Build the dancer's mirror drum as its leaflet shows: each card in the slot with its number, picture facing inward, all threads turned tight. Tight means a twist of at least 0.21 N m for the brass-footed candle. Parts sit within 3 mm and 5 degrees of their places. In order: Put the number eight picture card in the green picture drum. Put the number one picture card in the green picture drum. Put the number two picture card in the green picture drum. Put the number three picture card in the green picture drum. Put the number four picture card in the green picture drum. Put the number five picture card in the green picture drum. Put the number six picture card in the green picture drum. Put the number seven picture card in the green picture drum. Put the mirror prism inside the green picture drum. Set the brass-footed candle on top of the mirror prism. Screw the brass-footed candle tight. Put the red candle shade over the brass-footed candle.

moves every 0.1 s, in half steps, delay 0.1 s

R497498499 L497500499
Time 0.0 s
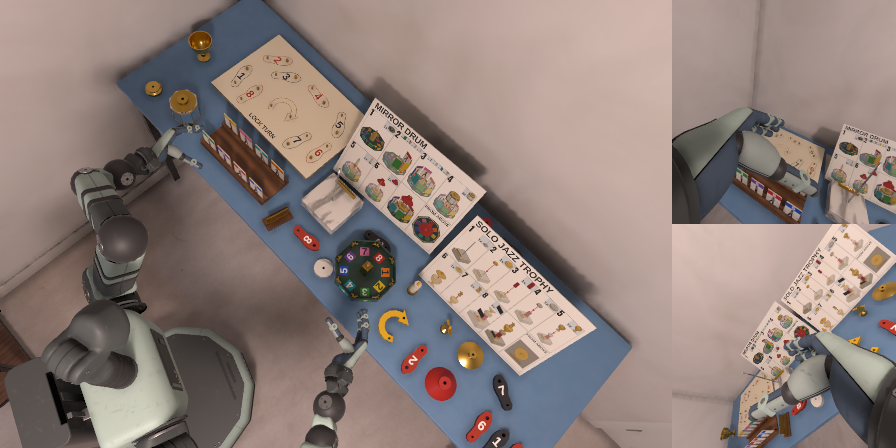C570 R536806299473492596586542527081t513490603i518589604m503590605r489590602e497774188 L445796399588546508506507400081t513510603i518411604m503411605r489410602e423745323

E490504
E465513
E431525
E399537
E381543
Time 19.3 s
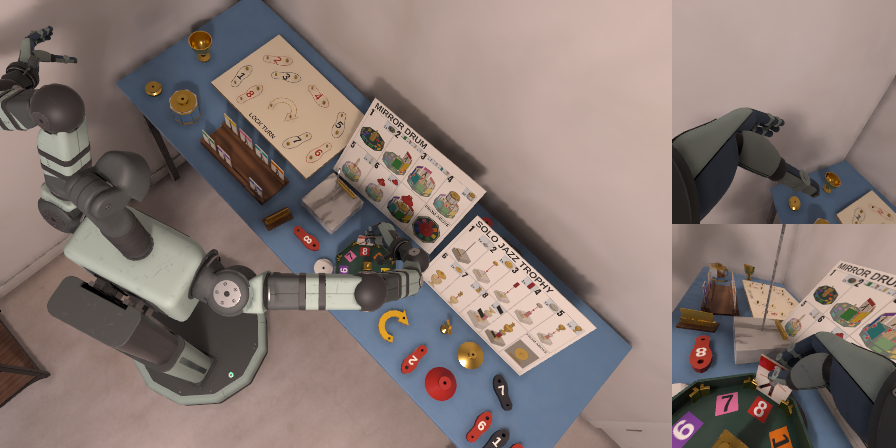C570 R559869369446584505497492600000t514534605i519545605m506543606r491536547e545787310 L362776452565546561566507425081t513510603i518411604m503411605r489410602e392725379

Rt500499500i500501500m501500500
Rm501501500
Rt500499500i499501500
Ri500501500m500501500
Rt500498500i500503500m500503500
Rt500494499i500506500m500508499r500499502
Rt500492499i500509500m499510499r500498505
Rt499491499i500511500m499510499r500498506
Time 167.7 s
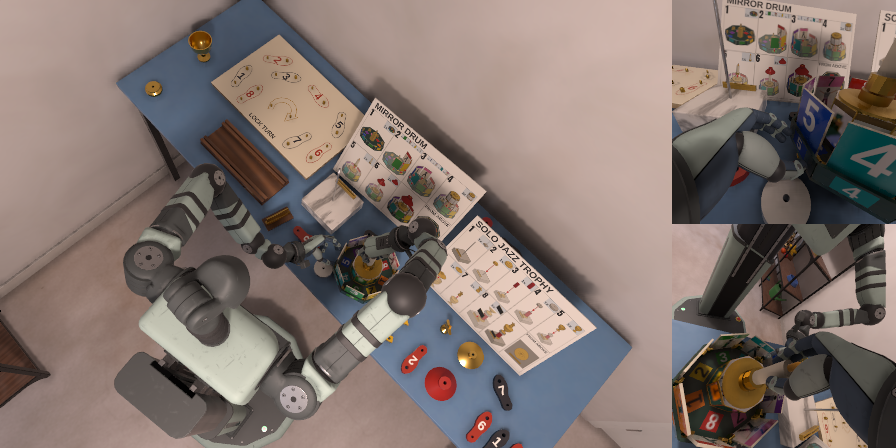C570 R559848347500600500400500504015t512525604i520553605m505553605r492535548e559758300 L535883359576557470463500407037t512486604i520436605m505436605r492466555e447819387

R499498499500610500500
R497498500500612500500
R499498499500610500500t503512497r500501499
R500498500500610500500
R500498500500610500500t503514496i499494498m500494498 Lt503499500i499501500
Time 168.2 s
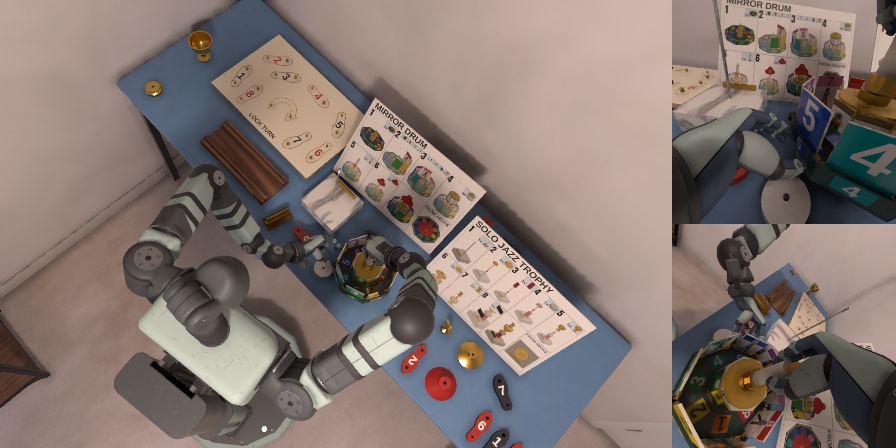C570 R558848347499600499450500586015t512525604i520552605m505553605r492536547e558745286 L535883359576557470463500407036t512485605i520437605m505436605r492466555e447819387

R499498501499608499500t503516495i499493497m500493497
R499500501499604499500e445474533
R500500500500602497500m500492497e459490535 Li500499500
R499500499500602497500i499493498e472506543 Li501499500
R501498499499604499500e469518559
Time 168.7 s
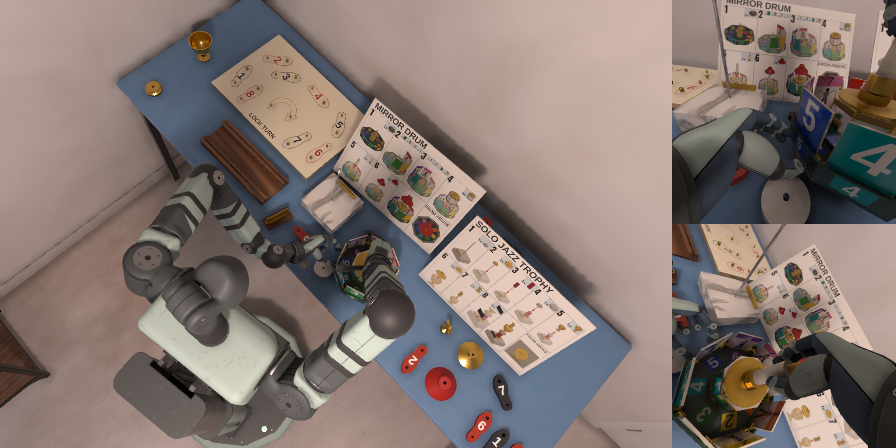C570 R558848347499600500542501591014t512526604i520552605m505553605r492537547e547738290 L535883358576557469463500407035t512485605i519438605m505436605r492466555e447819387

R501498499500606500500 Lt503499499
R500498500500610500500
R500498500499614499500t502511497i499495498m500495498e439534572 Li500499500
R501498499499612499500t502512497i499494499e470546561
R500498497500612500500t503514496i498494498m500494497 Lt502500500
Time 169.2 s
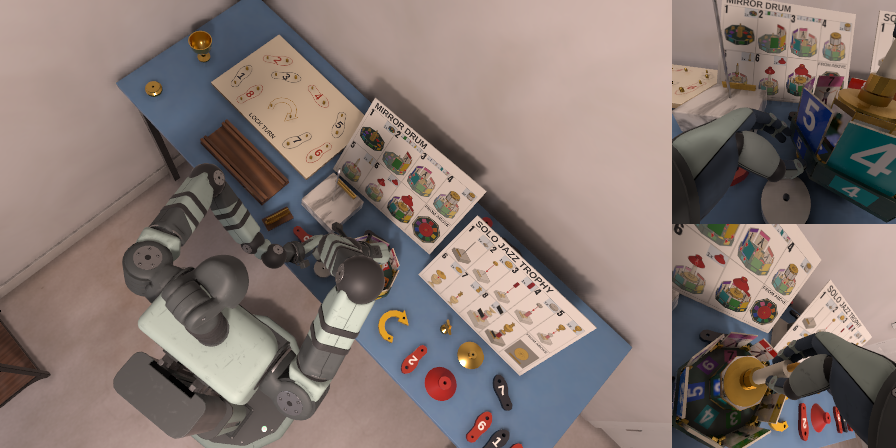C570 R558847348499600500598501517015t513525604i520552605m505553605r492537547e534743306 L535883359576557469463500407035t513484604i520437605m505436605r492466555e447819387

R500498497500612500500t503515495i498493498m500493497
R500500497499612499500t503514496
R500498497499612499500t503512496i499494498m500494498 Lt502500501
R499498496499612501500t503514496e482562541
R499500496500610503500t503515495i499492498m500493497e477554534
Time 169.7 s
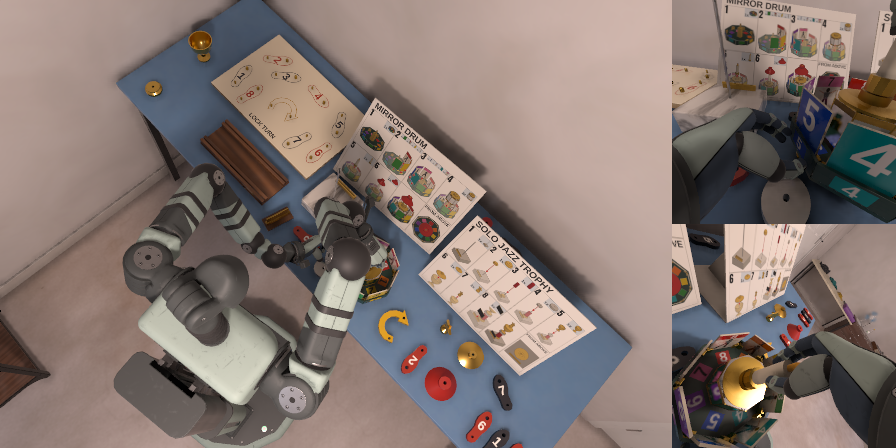C570 R559847348500600500567500425015t513526604i520553605m505553605r492537547e531757319 L535883359576557470463500407036t513485604i520436605m505436605r492466555e447819387

R500498497500610500500t502516495m500492497e487554527
R500498497500608500500i499492497e514550517
R500498497499610501500e545540500
R500498494500610503500t502510497i499494498m500494498e571524483
R500498494499600501500e579516471
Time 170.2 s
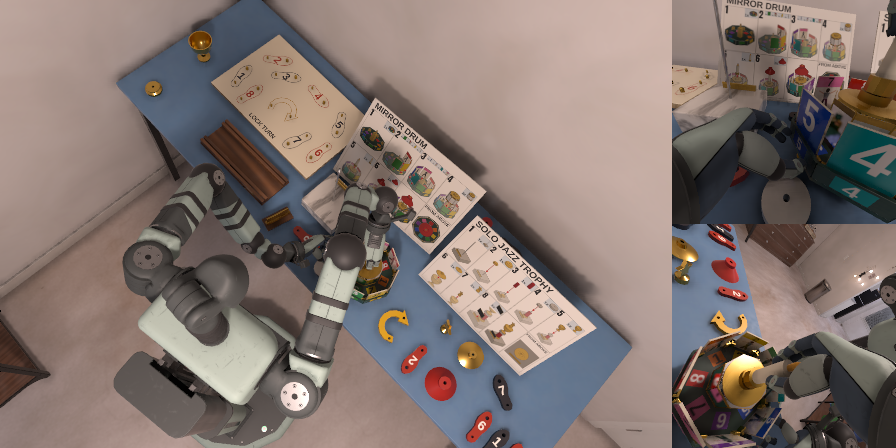C570 R559847348500600500473500404014t513526604i520553605m506553605r492537547e532769324 L535883359576557470463500407036t513485605i520436605m505436605r492466555e447819387

R500496494500562500500 Lt502501500
R499496496500524500500
hold
hold
hold
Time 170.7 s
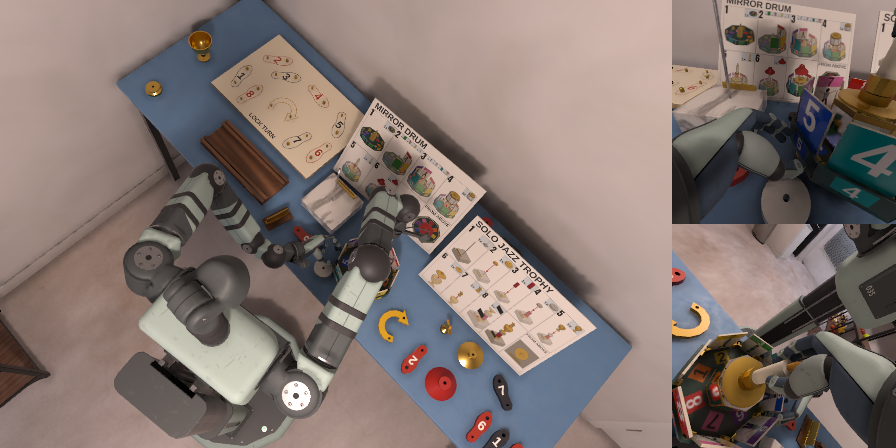C570 R559848348500600500431500427015t513526604i520553605m506554606r492537547e544770320 L535883359576557470463500407036t513485605i520436605m505436605r492466555e447819387

hold
hold
R499496496
Li500501500
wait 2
R497496494500496500500t502508498i499496499m499495498
R497496494500490500500t501502500i500499500m500499500
R499496496500476500500t500499500i500501500m500501500 Lt503500500
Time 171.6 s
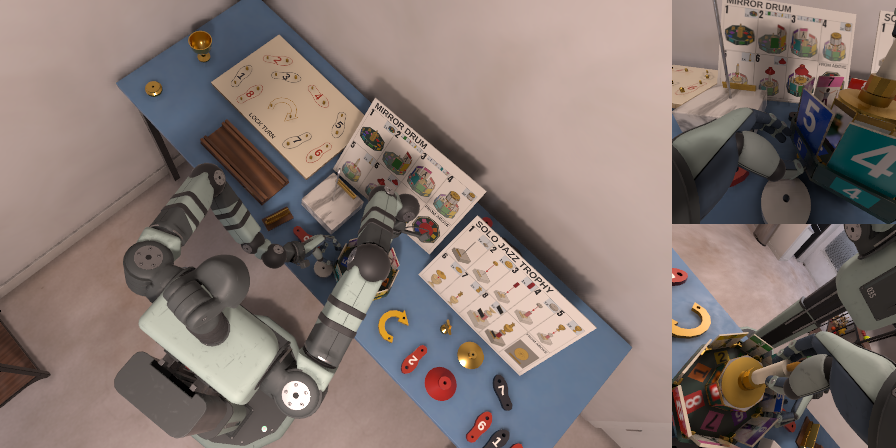C570 R559847348500600500433500426015t513525605i520553606m505554606r492537547e543770320 L535883359576557470463500407036t512485605i520437605m505436605r492466555e447819387

R499496496501460499500 Li501500501
R497498497503432500500t499499500i500501500m500501500 Lt503499500
R499500496501406501500m500501500
R499500496500392500500t500497500i500503500m500504500 Lt502499500
R499498496501392499500t500494499i500506499m500506499r500499503
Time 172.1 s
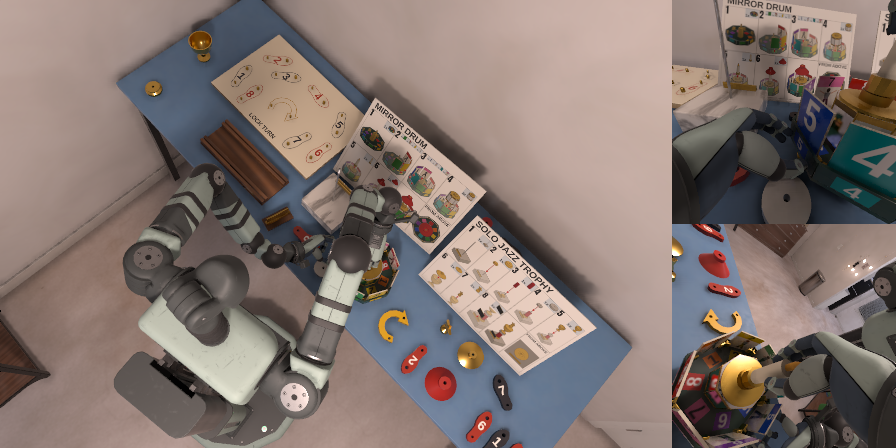C570 R558847348499600500485500401019t513523605i521555606m506555606r492537547e533765323 L535883359576557470463500407036t514485605i520437606m505436605r492466555e447819387

R500500494503392500500r500499504e456456490 Lt501499500
R501500496503392500500t500497500i499503500r500499504e490462482 Li500499499
R501500496501392499500r500499504e514462474
R503498497501390499500r500499504e523458466
R503498497501390499500r500499504 Lt501500500
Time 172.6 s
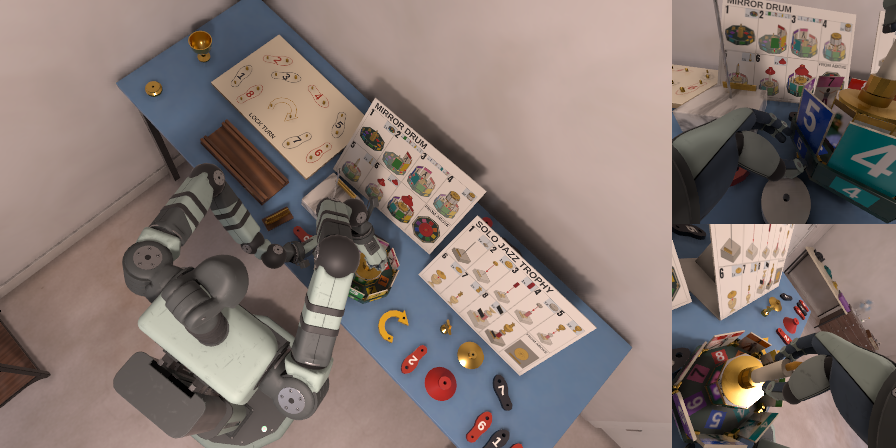C570 R558847347499600500574501433030t513518604i520561605m506561605r492535552e525754319 L535883359576557470463500407036t513485604i520436605m505436605r492466555e447819387

R501498499501390499500 Lt501500500
R499498499503390500500
R500498497501390501500e532460450
R500498497501390501500
R501498499503394500500
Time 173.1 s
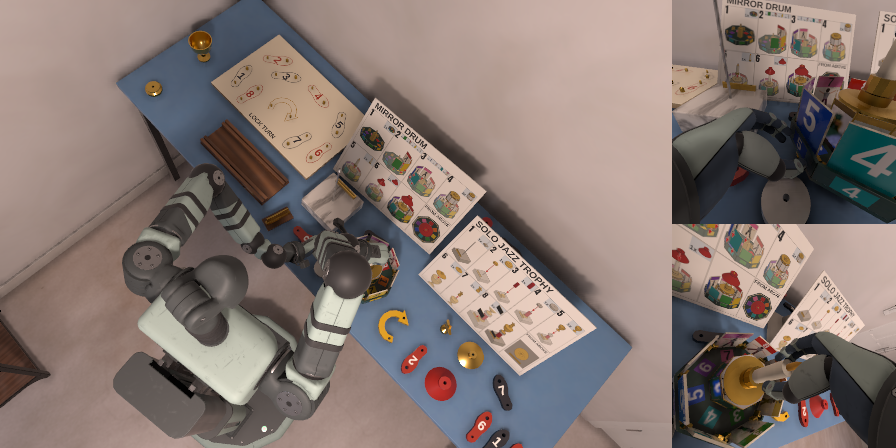C570 R558847347499600499596501526030t513518605i520560605m506561605r492534555e529741307 L535883359576557470463500407036t513484604i520436605m505436605r492466555e447819387

R501500499503398500500e566484436 Lt501501500
R501500499503406500500e554488443
R501496499503408500500
R501496499503408500500 Li499500500
R504498499501404501500 Lt500501500i499500500
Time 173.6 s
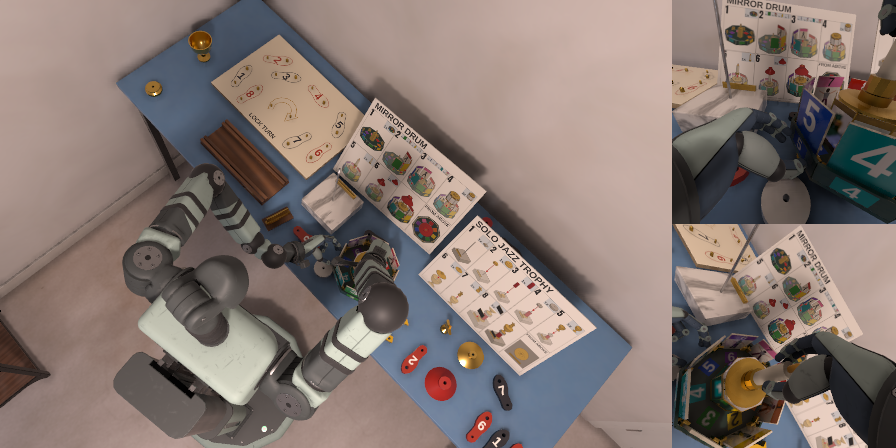C570 R558847347500600500541500591030t513518605i520560605m506561605r492534555e545737291 L535883359576557470463500407036t513485604i520436605m505436605r492466555e447819387

R503500497500398500500 Li499501501
R501498499501392499500 Li500501501
R500498500503390500500 Lt501501501
R500500500501390501500 Li501500500
R500500497500390500500
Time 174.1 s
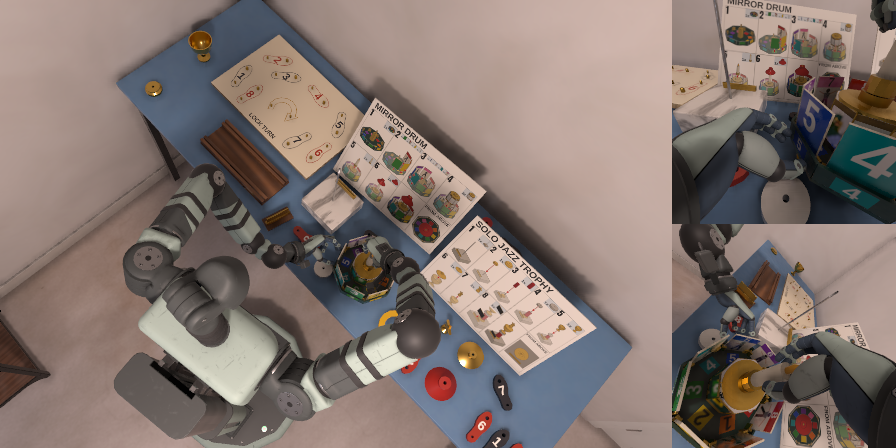C570 R558847347499600500451499587030t513518605i520560605m506561605r492534555e561745281 L535883359576557470464500407036t512485605i519437606m505436605r492466555e447819387

R500500497501390499500
R500498497501390499500
R499500496500390500500 Li501499500
R499500496500392500500 Lt502500500
R499500496500392500500
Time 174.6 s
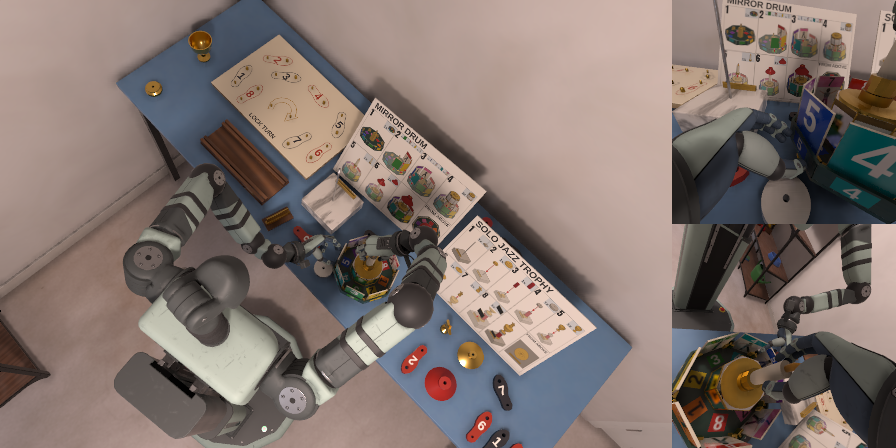C570 R558847347500600501400500506030t513518605i520560605m506561605r492534555e561756296 L535883359576557470463500407036t512485605i520437606m505436605r492466555e447819387

R500498497500392500500
R500500497499392499500
R499500496499392499500
R497500497500406500500 Lt502500499
R497498497500446500500
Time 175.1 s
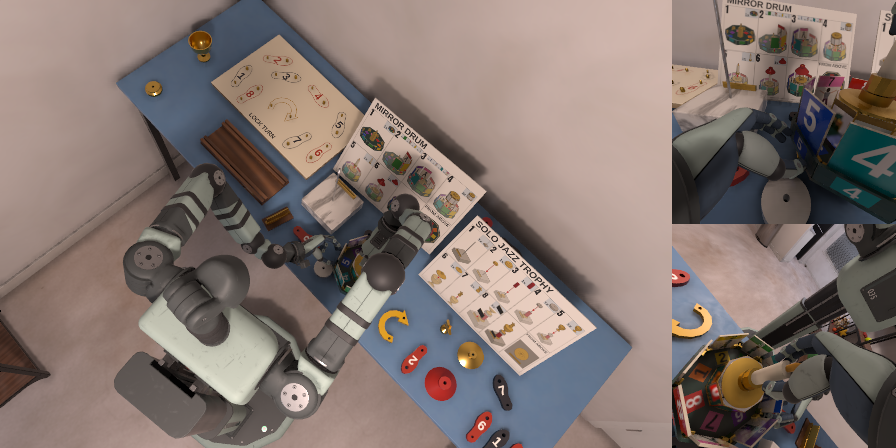C570 R558847348500600500440500420030t513518605i520560605m506561605r492534555e550764313 L535883359576557470463500407036t512485605i520437605m505436605r492466555e447819387

R501498496500482500500
hold
hold
hold
R497500497 Lt500501501
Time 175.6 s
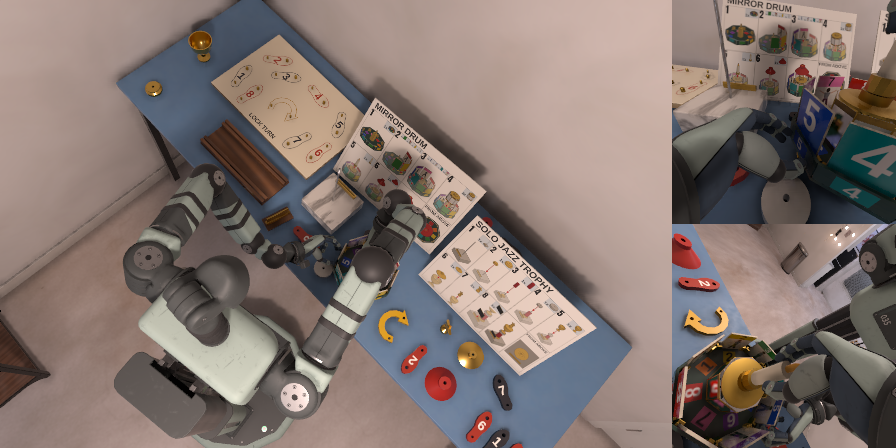C570 R559847347499600500453500412030t513518605i520560605m506561605r492534555e545765317 L535883359576557470463500407036t513485604i520436605m505436605r492466555e447819387

R499502499
hold
Li501500499
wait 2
Rt500501500i500499500
Rt500505500i500495500m500496500
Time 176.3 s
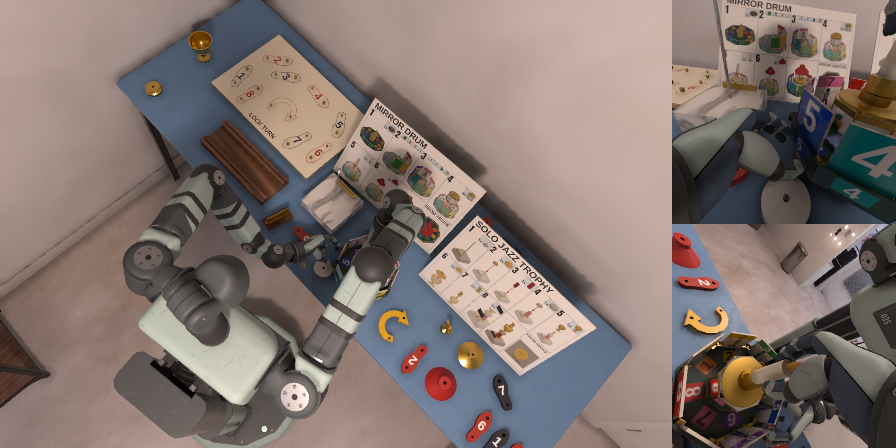C570 R558847348499600500453500412030t513518605i520560605m506561605r492534555e545766317 L535883359576557470463500407036t513485605i521436604m505436605r492466555e447819387

Ri500494500m500495500 Li499500501
Rt499505500i500494500 Lt501500500
Rt499505500i500494500m500495500
Ri500498500m500495500
Ri500500499m500495500
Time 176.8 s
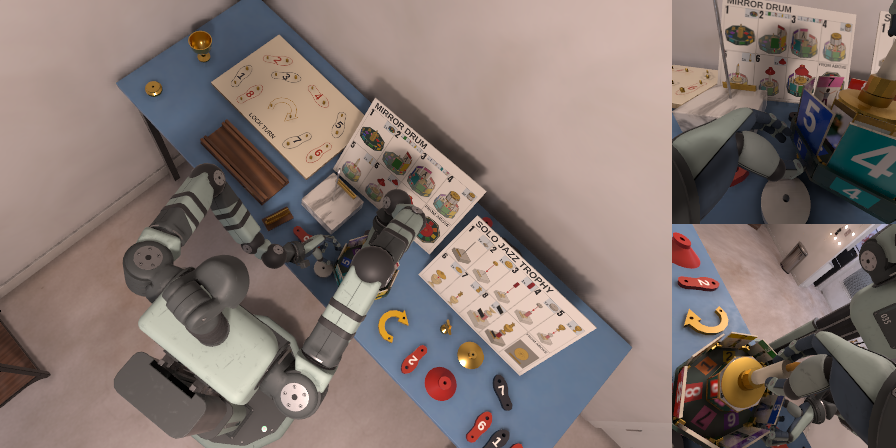C570 R558847348499600500453500412018t512524605i520554606m506555605r492534555e545766317 L535883359576557470463500407036t512485605i520437605m505436605r492466555e447819387

R500500497t500503499i500496499m500499500
Rt501509497i499493498m499497498r500500499
Rt501513496i499491498m499495497r500500497
Rt501512497i499493498
R500500497500516500500i499493498 Li501499500
R500498497500540500500r500500498
R499500496500568500500t501512496i498492498r500500498
